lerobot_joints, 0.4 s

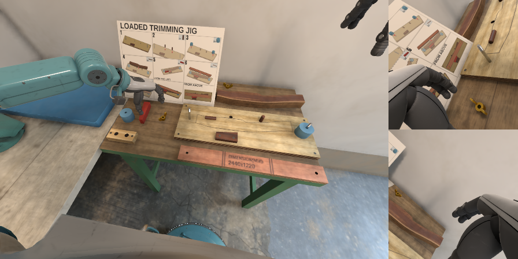R joints 124 53 -80 101 81 -91 48, 547 -262 356, 0 0 -100, 100 0 0, 96, tips 15 -12 123, 24 105 124, 6 106 125. L joints 86 62 -84 109 71 -49 16, 536 238 81, 1 0 -100, -82 57 -1, 74, tips 15 -3 124, 24 -91 126, 6 -91 125. Torso joints 234. Base. Camera 170 12 488, 57 10 -82, 17 -99 0
{"right_j1.pos": 123.8, "right_j2.pos": 52.9, "right_j3.pos": -79.6, "right_j4.pos": 101.3, "right_j5.pos": 81.4, "right_j6.pos": -90.6, "right_j7.pos": 47.7, "right_grip.pos": 100, "right_thumb_x.pos": 15.1, "right_thumb_y.pos": -12.0, "right_thumb_z.pos": 123.1, "right_index_x.pos": 23.8, "right_index_y.pos": 105.3, "right_index_z.pos": 124.4, "right_middle_x.pos": 6.2, "right_middle_y.pos": 106.3, "right_middle_z.pos": 125.3, "left_j1.pos": 85.7, "left_j2.pos": 62.4, "left_j3.pos": -83.6, "left_j4.pos": 109.4, "left_j5.pos": 71.3, "left_j6.pos": -49.2, "left_j7.pos": 15.9, "left_grip.pos": 77, "left_thumb_x.pos": 14.7, "left_thumb_y.pos": -2.5, "left_thumb_z.pos": 124.4, "left_index_x.pos": 23.6, "left_index_y.pos": -91.5, "left_index_z.pos": 125.7, "left_middle_x.pos": 6.5, "left_middle_y.pos": -91.5, "left_middle_z.pos": 125.2, "t1.pos": 233.9, "forward.pos": 0.0, "left.pos": 0.0, "turn_left.pos": 0.0}

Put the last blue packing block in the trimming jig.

{"right_j1.pos": 123.8, "right_j2.pos": 52.9, "right_j3.pos": -79.6, "right_j4.pos": 101.3, "right_j5.pos": 81.4, "right_j6.pos": -90.6, "right_j7.pos": 47.7, "right_grip.pos": 100, "right_thumb_x.pos": 15.0, "right_thumb_y.pos": -12.0, "right_thumb_z.pos": 123.1, "right_index_x.pos": 23.9, "right_index_y.pos": 105.4, "right_index_z.pos": 124.3, "right_middle_x.pos": 6.2, "right_middle_y.pos": 106.3, "right_middle_z.pos": 125.3, "left_j1.pos": 81.5, "left_j2.pos": 72.5, "left_j3.pos": -82.1, "left_j4.pos": 103.6, "left_j5.pos": 81.6, "left_j6.pos": -43.8, "left_j7.pos": 0.7, "left_grip.pos": 77, "left_thumb_x.pos": 14.8, "left_thumb_y.pos": -2.2, "left_thumb_z.pos": 124.4, "left_index_x.pos": 23.5, "left_index_y.pos": -91.7, "left_index_z.pos": 125.7, "left_middle_x.pos": 6.5, "left_middle_y.pos": -91.7, "left_middle_z.pos": 125.2, "t1.pos": 233.9, "forward.pos": 0.0, "left.pos": -0.1, "turn_left.pos": 0.0}
